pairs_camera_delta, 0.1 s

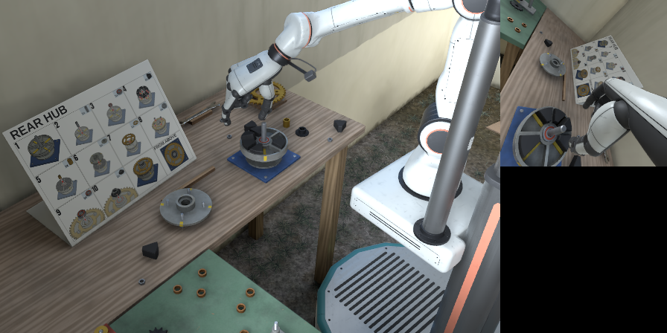R -13 -138 1455, -10 65 75, -94 18 -28, 52, tips 22 17 177, 22 118 178, 9 62 106, -14 57 94, -30 55 85. Base. Camera 957, -1 -77 -64

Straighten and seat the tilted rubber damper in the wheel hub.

position x=+0 y=+3 z=+2 rotation rx=-2.6 ry=-3.1 rz=-4.0 grip=-13 thumb thumb_x=+0 thumb_y=+8 thumb_z=-8 index index_x=+0 index_y=-12 index_z=-12 middle middle_x=+0 middle_y=+0 middle_z=-1 little little_x=+0 little_y=+0 little_z=+0 | base forward=+0 left=+0 turn_left=+0.0
